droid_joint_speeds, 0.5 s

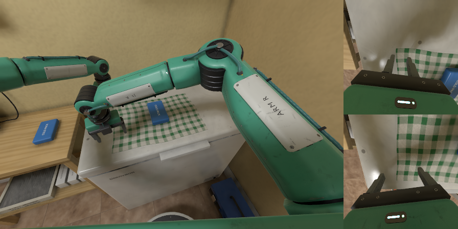R joints 104 -15 -106 82 -81 71 -110, 474 240 914, 12 5 -99, 42 -91 0, 95. L joints 106 37 -122 76 106 -71 42, 714 307 904, 4 1 -100, 16 -99 -1, 34. Torso joints 575. Base. Camera 137 -1 1368, 70 -3 -71, -4 -100 0

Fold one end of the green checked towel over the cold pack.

[-0.06, -0.01, -0.08, 0.08, -0.08, -0.08, 0.11, 0.70, -0.07, 0.04, -0.01, 0.09, -0.08, 0.09, 0.07, 0.69, 0.000, 0.000, 0.000, 0.000]
